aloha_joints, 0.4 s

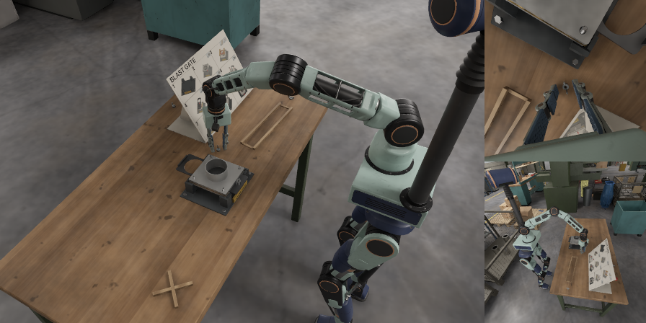R joints -22 64 -34 72 -142 -54 -152, 644 36 31, 1 0 -100, 73 68 1, 37. Torso joints 436. Base. Camera 6 1011 1140, 33 -61 -72, -88 -47 -1
[-0.390, 1.119, -0.587, 1.264, -2.478, -0.935, -2.644, 0.27, 0.436, 0.000, 0.000, 0.000]

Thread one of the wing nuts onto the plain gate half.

[-0.390, 1.120, -0.587, 1.263, -2.478, -0.936, -2.644, 0.00, 0.436, 0.000, 0.000, 0.000]
